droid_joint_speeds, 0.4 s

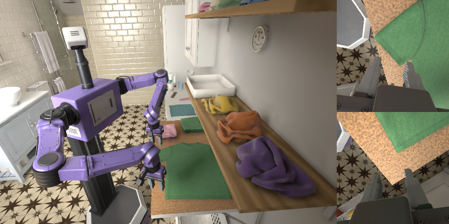R joints 83 47 87 95 -70 -91 -16, 543 -196 968, 8 6 -100, 100 3 8, 40. L joints 103 34 65 118 63 86 -28, 405 88 974, 5 5 -100, 100 6 5, 40. Torso joints 839. Base. Camera 815 -671 1647, -35 81 -47, 93 38 -3

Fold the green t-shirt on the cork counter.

[-0.15, -0.59, -0.07, -0.74, -0.01, 0.01, -0.71, 0.57, -0.35, 0.00, -0.04, -0.22, -0.12, -0.24, 0.49, 0.57, 0.000, 0.000, 0.000, 0.000]
